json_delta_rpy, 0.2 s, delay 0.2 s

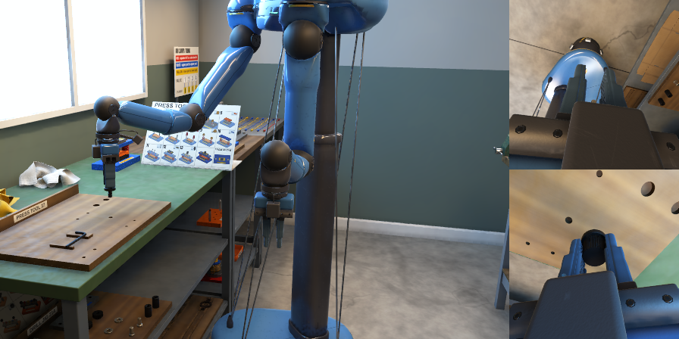R 610 4 966, 2 1 -100, 1 -100 -1, 27. L 271 452 897, 0 0 -100, 87 -50 0, 21. Base. Camera 783 1491 1376, -39 -89 -24, -92 40 2

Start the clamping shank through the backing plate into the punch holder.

{"right": {"position": {"x": -6.4, "y": -43.8, "z": 6.7}, "rotation": {"roll": -0.3, "pitch": -3.2, "yaw": 6.9}, "grip": 0.00}}
